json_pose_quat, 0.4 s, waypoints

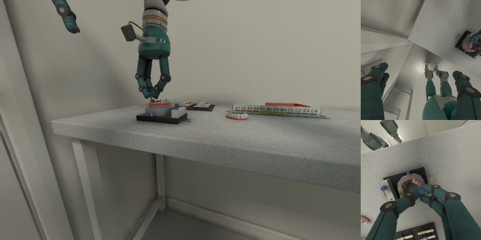R 530 29 71, 1 8 -100, 61 79 7, 0, tips 0 -9 145, 12 11 148, -12 5 146. L 452 230 192, 0 0 -100, 0 -100 0, 126, tips 0 75 145, 12 -74 147, -12 -74 147. Base. Camera 186 -10 78, 96 -10 -24, -11 -99 0
{"right": {"position": [0.530, 0.029, 0.071], "rotation": [0.011, -0.320, -0.947, -0.041], "gripper": 0.000, "thumb": [0.000, -0.009, 0.145], "index": [0.012, 0.011, 0.148], "middle": [-0.012, 0.005, 0.146]}, "left": {"position": [0.452, 0.230, 0.192], "rotation": [0.001, -1.000, 0.001, 0.000], "gripper": 0.126, "thumb": [0.000, 0.075, 0.145], "index": [0.012, -0.074, 0.147], "middle": [-0.012, -0.074, 0.147]}, "base": [0.000, 0.000, 0.000]}

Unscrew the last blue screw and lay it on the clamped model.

{"right": {"position": [0.530, 0.035, 0.071], "rotation": [0.027, 0.130, -0.991, -0.033], "thumb": [0.000, -0.005, 0.144], "index": [0.012, 0.002, 0.145], "middle": [-0.012, 0.004, 0.145]}, "left": {"position": [0.452, 0.231, 0.192]}}
